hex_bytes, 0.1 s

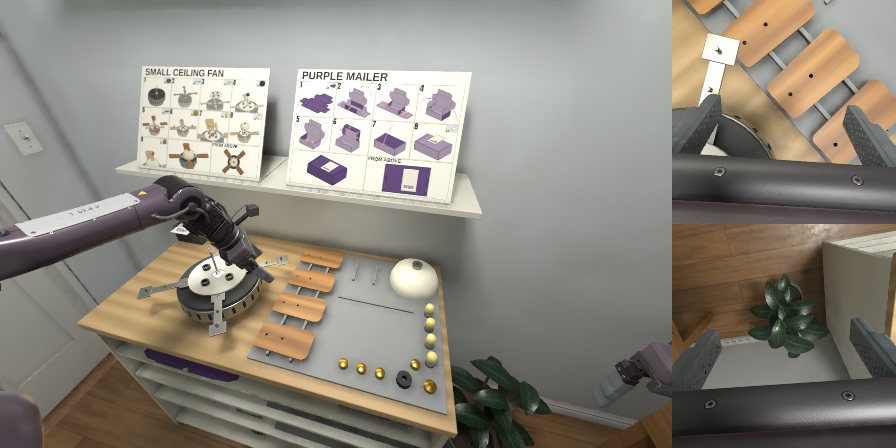R 460 438 156, 0 100 0, -95 0 32, 110. L -198 486 516, 43 87 23, 48 0 -88, 104. Base. Head 19 34. Camera 1493, 0 56 83, 100 0 0

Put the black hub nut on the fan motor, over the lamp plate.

8008008008008008000008889308A58277957B80D8800800800800800
